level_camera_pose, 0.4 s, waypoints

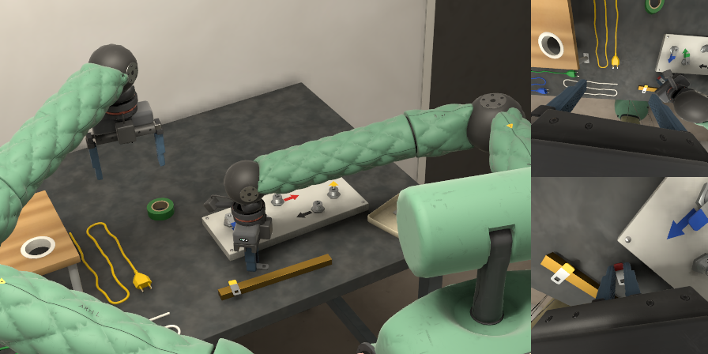R -96 1234 1421, 0 100 0, 18 0 98, 15. L -312 949 1388, 0 100 0, 95 0 30, 110. Camera 2046, -3 58 81, 100 6 0
R476808605500600500518500598015 L422737597500600500595500530110

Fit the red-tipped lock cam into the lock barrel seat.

R476806605500600499519500598000
